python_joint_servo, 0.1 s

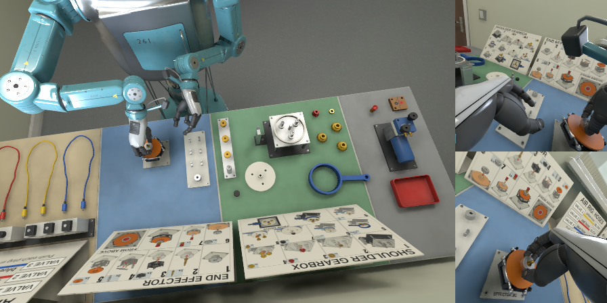R joints 94 25 -105 119 47 -98 123, 454 -104 914, 1 0 -100, 90 -44 0, 21, tips 10 29 123, 25 63 125, 6 66 125. L joints 1 9 -46 133 -34 -70 102, 409 19 921, 51 -64 -57, -78 -62 0, 18, tips 15 -24 124, 15 -71 126, 6 -44 74. Torso joints 301. Base. Camera 817 157 1734, -33 1 -94, 17 98 -5
right.servo_j([1.635, 0.444, -1.825, 2.083, 0.826, -1.709, 2.150])
right.gripper.move(0.021)
right.move_thumb(0.010, 0.029, 0.123)
right.move_index(0.025, 0.063, 0.125)
right.move_middle(0.006, 0.066, 0.125)
left.servo_j([0.014, 0.165, -0.799, 2.327, -0.601, -1.217, 1.773])
left.gripper.move(0.018)
left.move_thumb(0.015, -0.024, 0.124)
left.move_index(0.015, -0.071, 0.126)
left.move_middle(0.006, -0.044, 0.074)
torso.move(0.301)
base.move(0.000, 0.000, 0.000)

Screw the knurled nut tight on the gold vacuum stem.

right.servo_j([1.651, 0.483, -1.853, 2.117, 0.787, -1.631, 2.052])
right.gripper.move(0.006)
right.move_thumb(0.022, 0.049, 0.116)
right.move_index(0.023, 0.054, 0.122)
right.move_middle(0.006, 0.054, 0.120)
left.servo_j([0.054, 0.211, -0.800, 2.359, -0.585, -1.277, 1.815])
left.move_middle(0.006, -0.044, 0.073)
